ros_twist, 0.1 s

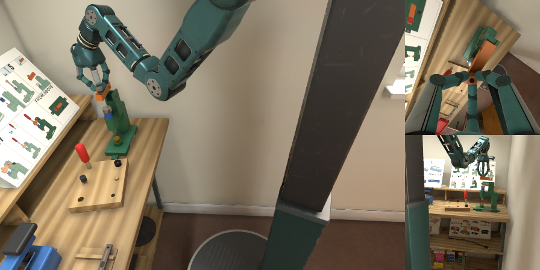R 590 -80 1111, 5 -3 -100, -93 -37 -3, 15, tips 0 -16 151, 12 7 152, -14 8 151. Base. Camera -69 479 1543, 33 -69 -65, -91 -41 -4

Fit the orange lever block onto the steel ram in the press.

twist: {linear: {x: 0.000, y: 0.003, z: -0.033}, angular: {x: -0.10, y: 0.01, z: -0.19}}
gripper: {position: 0.000}
thumb: {thumb_x: 0.000, thumb_y: 0.000, thumb_z: 0.000}
index: {index_x: 0.000, index_y: 0.000, index_z: 0.000}
middle: {middle_x: 0.000, middle_y: 0.000, middle_z: 0.000}
cmd_vel: {linear: {x: 0.000, y: 0.000}, angular: {z: 0.00}}
